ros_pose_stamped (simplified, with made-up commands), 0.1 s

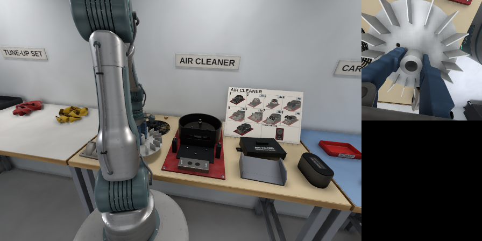R 385 -55 73, 0 0 -100, -84 55 0, 38. Base. Camera -322 -41 536, 85 -27 -45, -29 -96 2
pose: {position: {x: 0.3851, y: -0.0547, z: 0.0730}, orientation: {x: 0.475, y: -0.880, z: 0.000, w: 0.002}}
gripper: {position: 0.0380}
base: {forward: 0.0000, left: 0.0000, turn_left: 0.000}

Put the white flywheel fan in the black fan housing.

pose: {position: {x: 0.3851, y: -0.0547, z: 0.0759}, orientation: {x: 0.475, y: -0.880, z: 0.000, w: 0.002}}
gripper: {position: 0.0012}
base: {forward: 0.0001, left: 0.0000, turn_left: 0.001}
